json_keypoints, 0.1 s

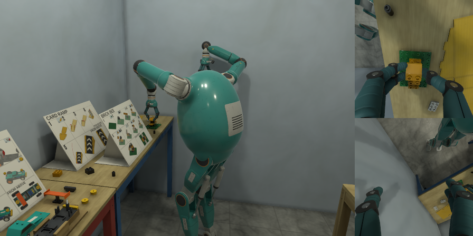R 294 -414 381, 0 1 -100, 0 100 1, 126, tips 0 -75 146, 12 74 147, -12 74 147. L 484 -7 76, 0 1 -100, 90 44 0, 26, tips 0 22 145, 12 -21 146, -12 -21 146. Base. Camera -858 1268 568, 63 -74 -26, -76 -65 2
{"right": {"points": [293.7, -415.2, 501.2, 293.6, -486.9, 380.4, 293.5, -340.8, 382.1], "thumb": [0.0, -74.9, 145.6], "index": [11.5, 73.6, 146.7], "middle": [-11.5, 73.6, 146.7]}, "left": {"points": [484.4, -8.4, 195.5, 504.8, 2.8, 75.5, 463.4, -17.5, 75.5], "thumb": [0.0, 21.9, 144.6], "index": [11.5, -21.1, 146.3], "middle": [-11.5, -21.5, 146.0]}, "base": [0.0, 0.0, 0.000]}

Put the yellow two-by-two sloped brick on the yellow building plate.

{"right": {"points": [293.8, -415.3, 501.2, 293.6, -487.0, 380.4, 293.5, -340.9, 382.0]}, "left": {"points": [486.8, -6.9, 195.5, 499.4, 1.3, 75.4, 471.5, -12.7, 75.6], "thumb": [0.0, 5.9, 138.6], "index": [11.5, -7.7, 141.7], "middle": [-11.5, -8.9, 142.3]}}
